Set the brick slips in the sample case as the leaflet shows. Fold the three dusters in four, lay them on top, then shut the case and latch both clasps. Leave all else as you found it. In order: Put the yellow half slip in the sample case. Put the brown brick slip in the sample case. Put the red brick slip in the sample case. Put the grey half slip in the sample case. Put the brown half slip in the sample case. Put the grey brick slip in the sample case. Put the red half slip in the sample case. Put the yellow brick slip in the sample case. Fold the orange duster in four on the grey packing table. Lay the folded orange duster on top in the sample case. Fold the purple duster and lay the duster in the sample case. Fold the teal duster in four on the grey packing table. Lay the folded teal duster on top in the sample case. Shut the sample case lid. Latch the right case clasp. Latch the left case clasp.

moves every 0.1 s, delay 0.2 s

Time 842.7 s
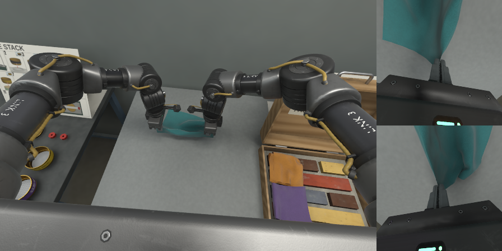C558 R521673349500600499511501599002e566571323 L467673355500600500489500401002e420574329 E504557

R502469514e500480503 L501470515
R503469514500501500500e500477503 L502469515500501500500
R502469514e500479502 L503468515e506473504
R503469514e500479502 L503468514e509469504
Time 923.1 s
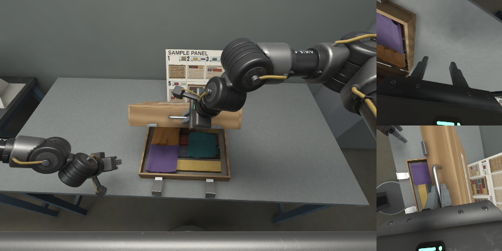C555 R495618337457584533503465594010e584556328 L421669321501588548401509486053e361574289 E500554

R498506494
hold
hold
hold
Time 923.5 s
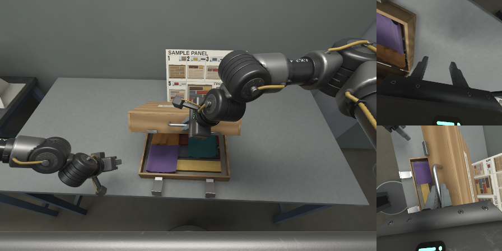C555 R495622333457584533502465594010e583559328 L421669321501588548401509486053e361574289 E500554

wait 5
R498501499
R498504497
R498507494
R498508492
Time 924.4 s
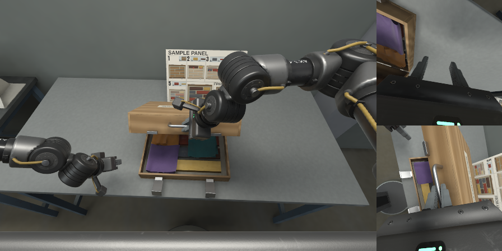C555 R495622333457584533502465594010e583559328 L421669321501588548401509486053e361574289 E500554

R497511490
R497514488
R497518485e493512498
R497520484
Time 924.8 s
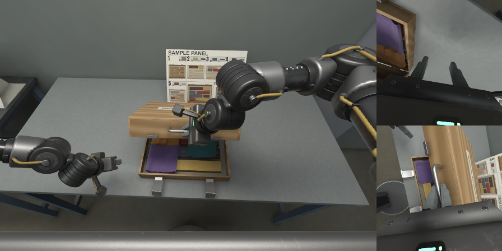C555 R495625330457584533503465594010e582562328 L421669321501588548401509486053e361574289 E500554

R497522484501501500500
R497522485
R497523486502501501500
R497523487502501501500
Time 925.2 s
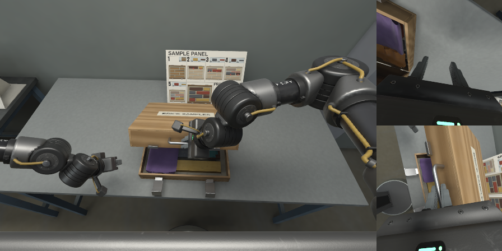C555 R495634323457584533503464593010e579569327 L421670321501588548401509486053e361574289 E500554

R497523487503501500500
R497523488503500500500
R497524489503500501500
R498525490503501501500
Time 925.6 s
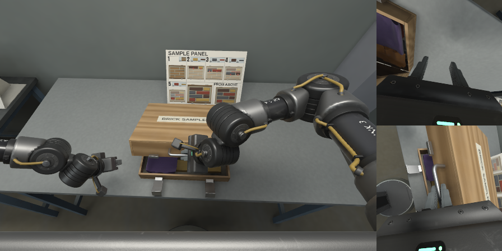C555 R494644317457583536503461592010e576578325 L421670321501588548401509486053e361574289 E500554

R498525491503501501500
R498525491504500500500e511531483
R498524493504500500500e514528482
R498522494504501501500e516523482
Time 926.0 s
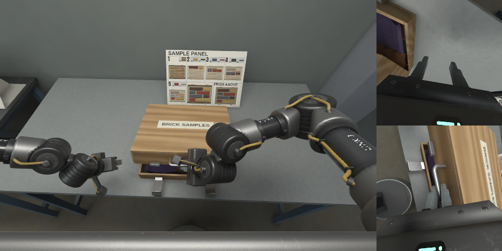C555 R494654312457581540503457590010e578591320 L421670321501588548401509486053e361574289 E500554

R499519495503501501500
R499517496503501500500
R499514496503501500500
R500513497e498497503
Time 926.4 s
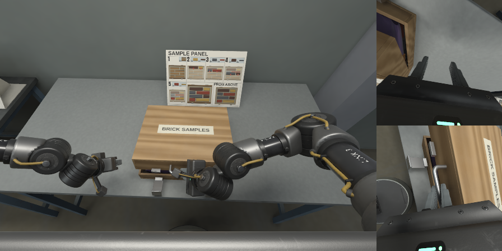C555 R493664309457579544503452588010e583601313 L421670321501588548401509486053e361574289 E500554

R500510498502500501500e495495505
R500508499502500501500e493494505
R500506499
R501504499501501500500
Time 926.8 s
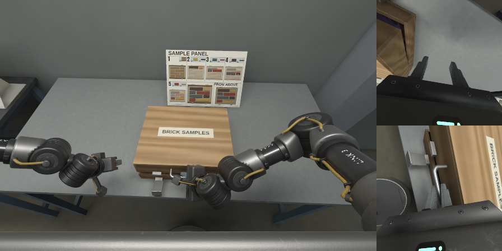C555 R494670308458577547503449586010e583601313 L421670321501588548401509486053e361574289 E500554

hold
hold
hold
hold
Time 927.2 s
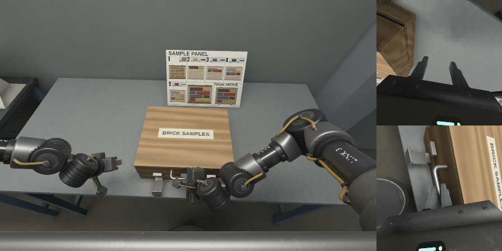C555 R494672308458577549502447585010e580600314 L421670321501588548401509486053e362574289 E500554

R501500500
R501501500
R501501500
R501501500501500501500
R501501500
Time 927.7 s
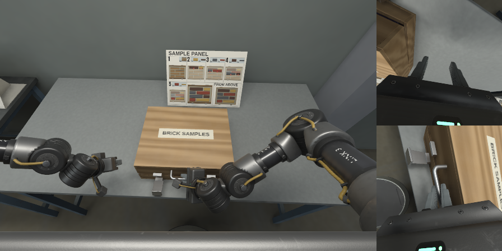C555 R494673308458577548502447585010e580600314 L422670321501588548401509486053e362574289 E500554

R501502500
R501502500
R501501500501501500500e498503499
R501501500e500505497
